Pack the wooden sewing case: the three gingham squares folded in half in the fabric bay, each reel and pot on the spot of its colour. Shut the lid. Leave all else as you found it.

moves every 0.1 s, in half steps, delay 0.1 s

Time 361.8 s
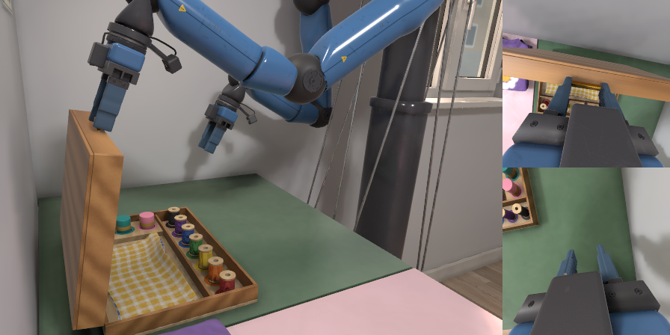C517 R472570519460589478453500588038e560546569 L443533408468593483452500588050e530515442

L521506512499500504500
L516504509499500504500
L511504505
hold
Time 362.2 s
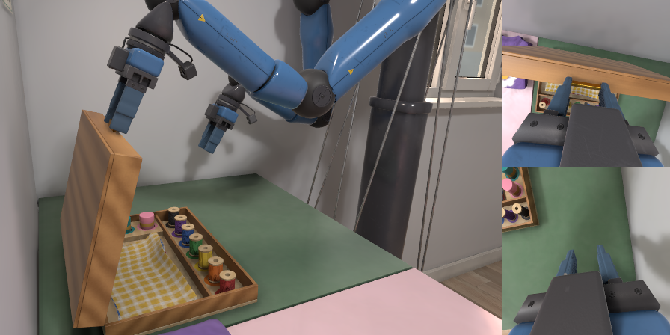C517 R472570519460589478453500588038e560546569 L447534410464591481452500588050e534520444

hold
hold
hold
L507504504499500502500
L514506508499500504500
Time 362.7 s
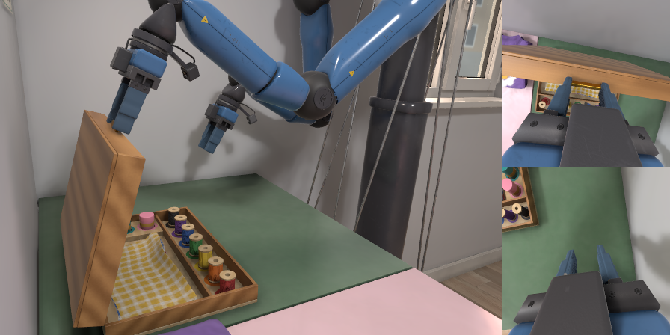C517 R472570519460589478453500588038e560546569 L447534410464591481452500588050e535520444

L523510513496500505500
L531512517496500507500
L536516518495500509500
L540518522495500509500
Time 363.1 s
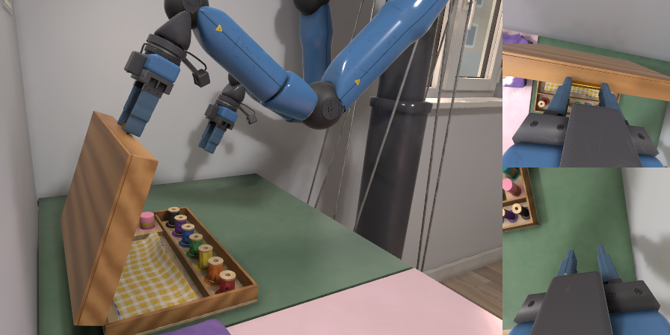C517 R472570519460589478453500588038e560546569 L453536413459588478453500588050e543528448

L542522522495500511500
L542524522495500511500
L542528522495500511500
L540530522494500513500
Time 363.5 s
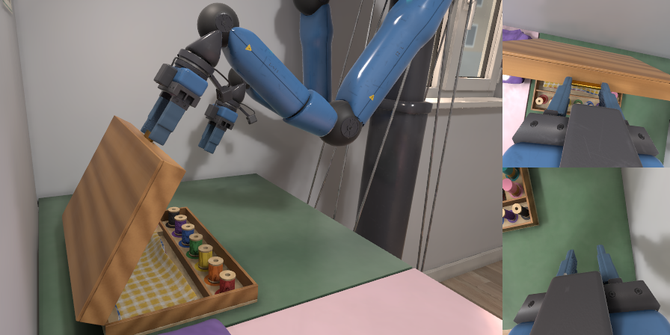C517 R472570519460589478453500588038e560546569 L461540417452584474453500588050e552535452

L538532521494500513500
R500500500 L536534520495500511500
L536536518495500511500
L534536518494500513500
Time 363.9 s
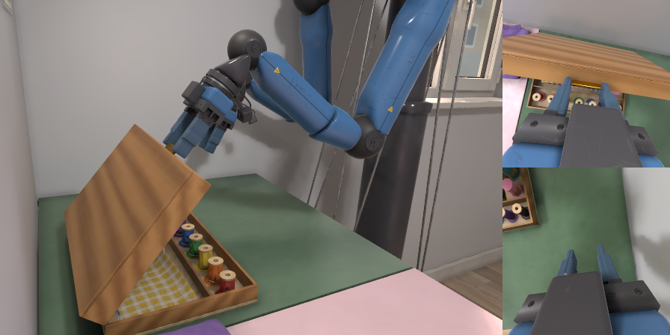C517 R472570519460589478453500588038e560546569 L470547423444577470452500588050e572544459

L533538517492500512500
L531540517493500510500
L531542517495500511500
L527542514494500513500
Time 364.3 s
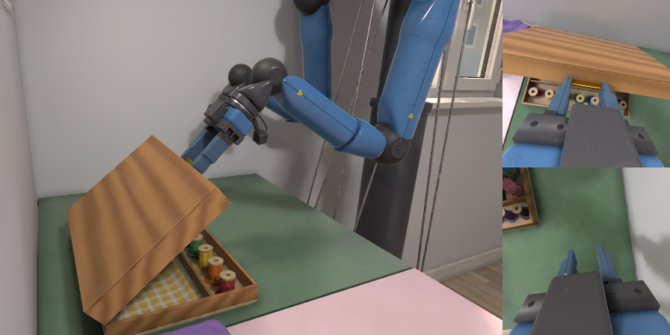C517 R472570519460589478453500588038e560546569 L477555426438571466452500588050e584546463

L525544513494500513500
L525546513495500511500
L523546513495500511500
L521548512495500511500
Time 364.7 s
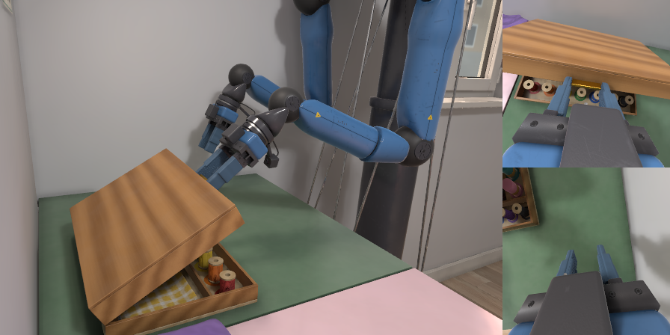C517 R472570519460589478453500588038e560546569 L483566430431562463452500588050e602547466

L518546509495500511500
L516544509495500509500
L514544508496500505500
L512542508
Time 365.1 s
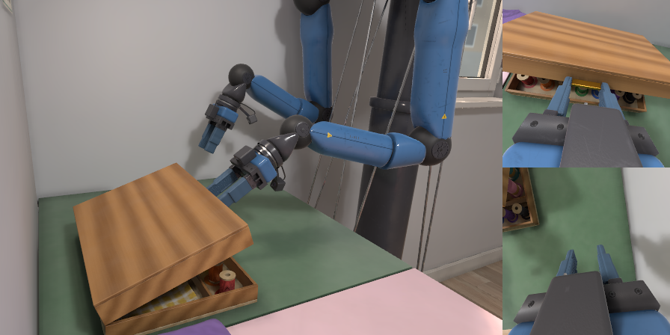C517 R472570519460589478453500588038e560546569 L487576432427555460452500588050e610546468

L511536505499500502500
L507532504499500504500
L507530504
L505528504499500502500
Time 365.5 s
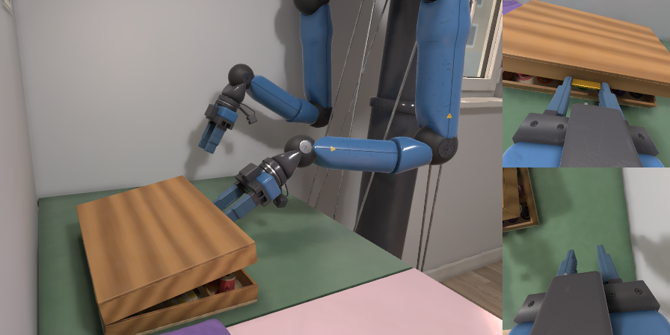C517 R472570519460589478453500588038e560546569 L489584433425553460452500588050e612546468

L505524504
L503520503500500500500
L503518503
L503516503500500500500
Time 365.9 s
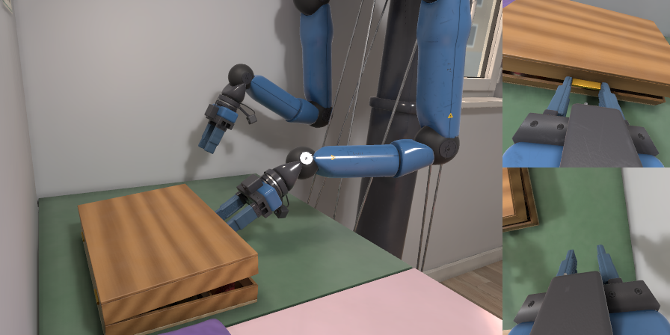C517 R472570519460589478453500588038e560546569 L490590433425551459452500588050e612546468

L502510501
L502508501500500500500
hold
hold
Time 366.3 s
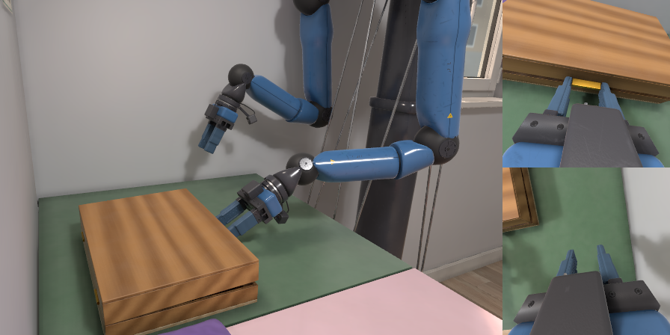C517 R472570519460589478453500588038e560546569 L490592433424551459452500588050e612546468

hold
L502500501
L502504501
L502506501
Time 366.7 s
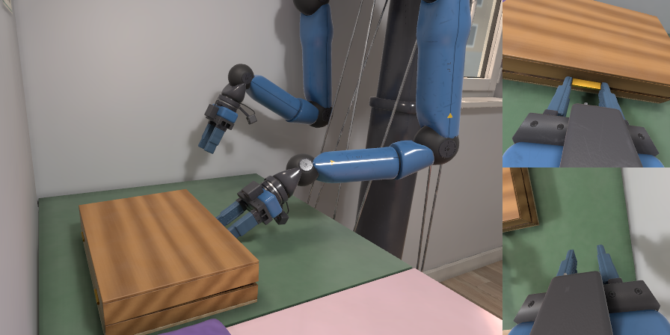C517 R472570519460589478453500588038e560546569 L490593433424551459452500588050e612546468

L502506501
L502504501
L502504501
L502504501
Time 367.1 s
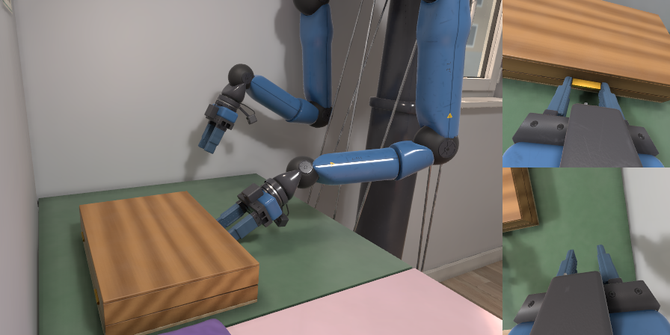C517 R472570519460589478453500588038e560546569 L490594433424551459452500588050e612546468

hold
L502504501
hold
hold
hold
L500500500500500500500
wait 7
L500500500500500500530
hold
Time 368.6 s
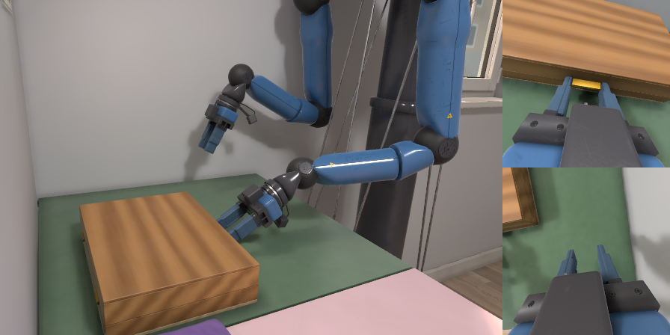C517 R472570519460589478453500588038e560546569 L490594433424550459452500588050e612546467

hold
hold
hold
hold
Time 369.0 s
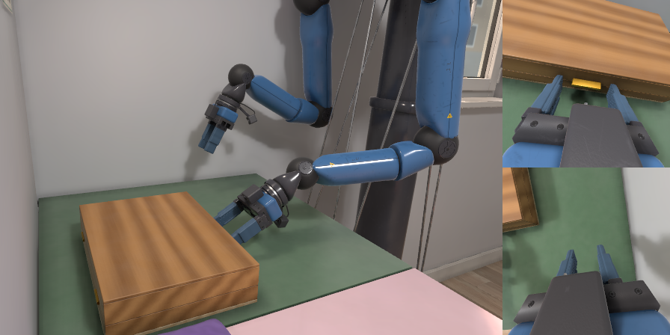C517 R472570519460589478453500588038e560546569 L490594433424550459452500588080e612546467

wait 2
L502498501
L511494505
L521490512501500498500
L531480517501500496500
L536472518504500493500
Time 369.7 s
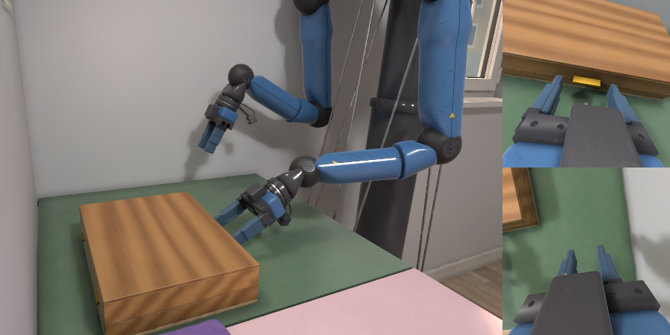C517 R472570519460589478453500588038e560546569 L493592435425551459452500588080e616545467

L541470518508500486500
L544470514510500480500
L545470510510500478500
L545468509511500476500
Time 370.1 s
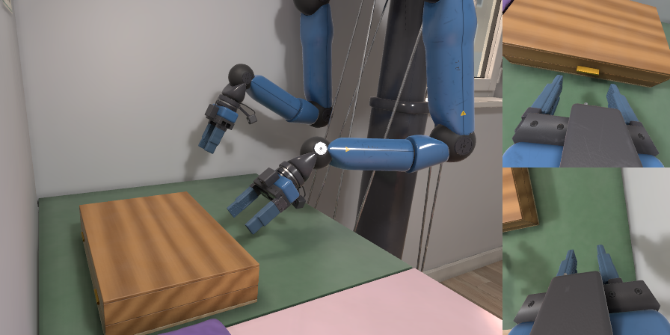C517 R472570519460589478453500588038e560546569 L501587439430560462452500588080e622544468

L546466507513500477500
L547466503512500479500
L542468497510500480500
L537472496509500482500
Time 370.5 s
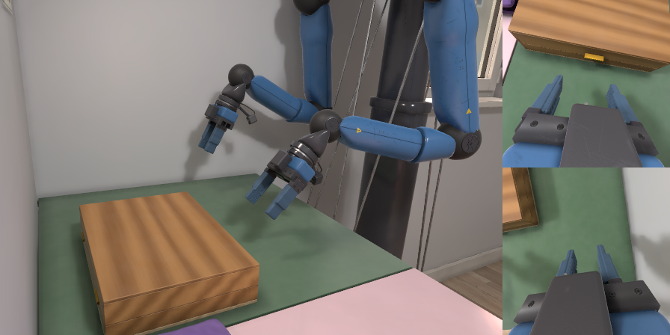C517 R472570519460589478453500588038e560546569 L513578440442576469453500588080e625542470

L526478495506500485500
L518486497505500491500
L509492498
L502498499
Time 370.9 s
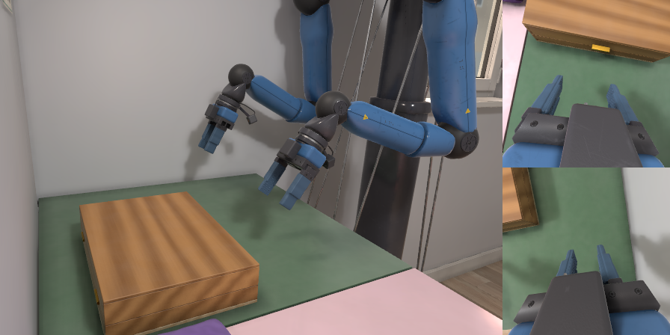C517 R472570519460589478453500588038e560546569 L518574440449582473453500588080e625543471

hold
hold
hold
hold
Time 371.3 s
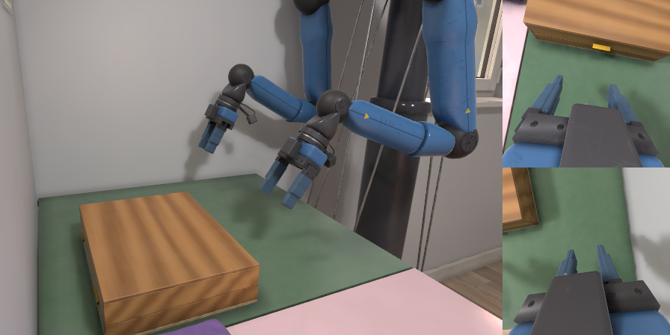C517 R472570519460589478453500588038e560546569 L518574439449582473453500588080e624543471

hold
hold
hold
hold
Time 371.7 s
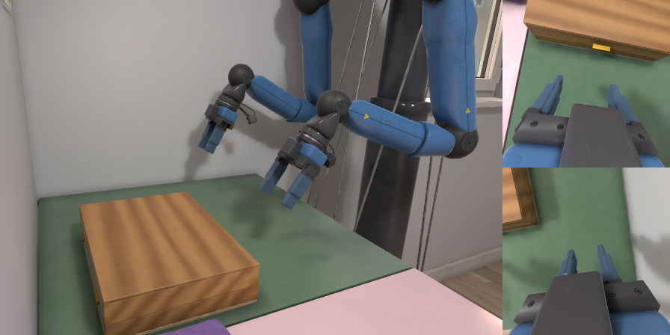C517 R472570519460589478453500588038e560546569 L518574439449582473453500588080e624543471

done
